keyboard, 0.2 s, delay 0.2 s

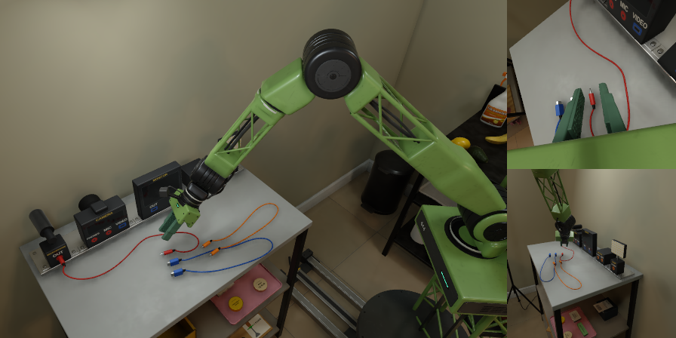R -206 931 755, -56 76 -33, -41 10 91, 26. Base. Camera 1000, 5 65 76, 100 -7 0

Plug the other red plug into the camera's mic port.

> d20 f5 w9 k1 q4 j6
